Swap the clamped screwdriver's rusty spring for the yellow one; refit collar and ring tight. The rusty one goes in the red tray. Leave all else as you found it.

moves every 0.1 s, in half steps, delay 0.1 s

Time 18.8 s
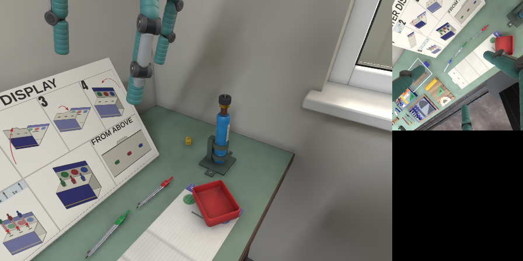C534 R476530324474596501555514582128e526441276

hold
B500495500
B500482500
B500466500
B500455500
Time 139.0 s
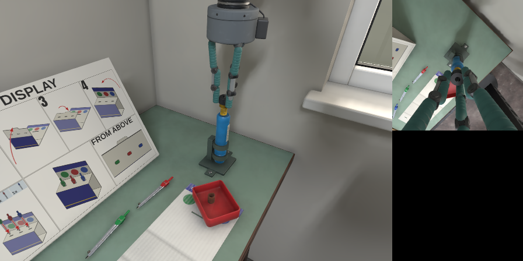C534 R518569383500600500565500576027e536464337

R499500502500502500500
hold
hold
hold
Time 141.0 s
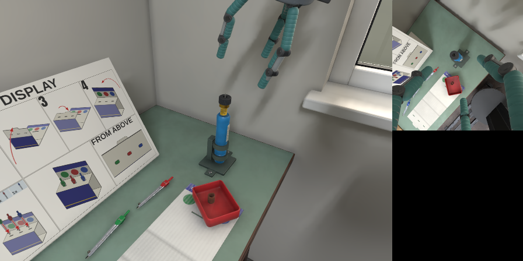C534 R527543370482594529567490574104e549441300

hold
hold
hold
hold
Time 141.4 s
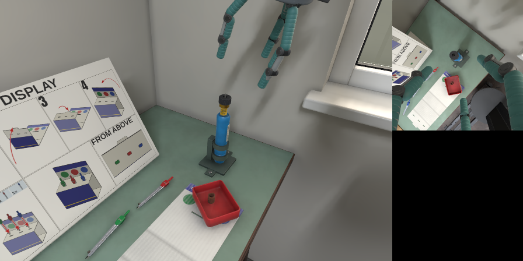C534 R527543370482594529567490574104e549441300

hold
hold
hold
hold
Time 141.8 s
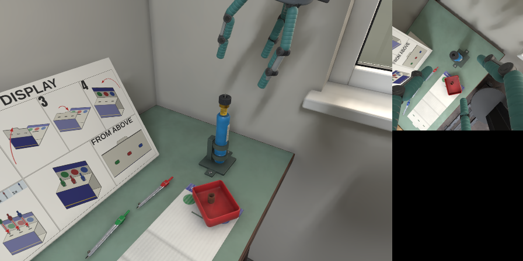C534 R527543370482594528567490574104e549441300

hold
hold
hold
hold
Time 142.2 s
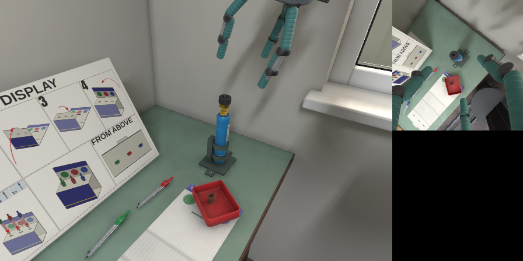C534 R527543370482594528567490574104e549441300

done
